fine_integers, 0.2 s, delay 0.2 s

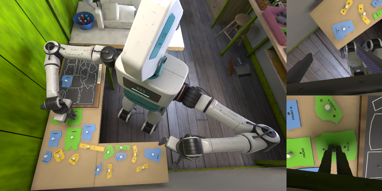R 394 -357 24, 0 0 -100, -95 -30 0, 12. L 300 279 200, 0 0 -100, 0 -100 0, 128. Base. Camera 426 100 958, -39 -12 -91, -46 88 9
39407,-35686,2429,25360,-18538,-65,1230,30045,27948,20036,31413,-4,4,12800,0,0,0

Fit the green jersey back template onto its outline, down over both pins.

39326,-35789,5090,25030,-18982,-70,837,30050,27943,20037,31414,-5,3,12800,8,11,3
